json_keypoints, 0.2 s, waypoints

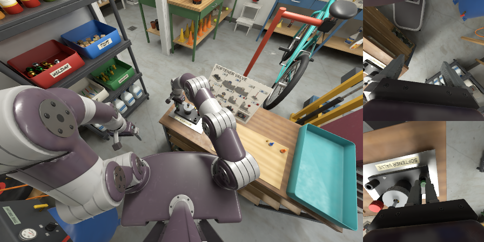R 552 10 100, 0 1 -100, 57 82 1, 15. L 236 248 280, 0 0 -100, 0 100 0, 94. Base. Camera 7 -1 855, 48 -2 -88, -3 -100 0
{"right": {"points": [552.3, 9.1, 220.3, 542.0, -4.1, 100.2, 561.8, 24.5, 100.4]}, "left": {"points": [235.6, 248.6, 400.3, 235.5, 305.4, 280.2, 235.5, 191.4, 280.4]}, "base": [0.0, 0.0, 0.000]}

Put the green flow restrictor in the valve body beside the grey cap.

{"right": {"points": [553.1, 8.7, 210.1, 543.8, -2.9, 90.1, 561.4, 22.6, 90.2]}, "left": {"points": [235.3, 248.4, 400.3, 235.4, 305.4, 280.3, 235.3, 191.4, 280.4]}}
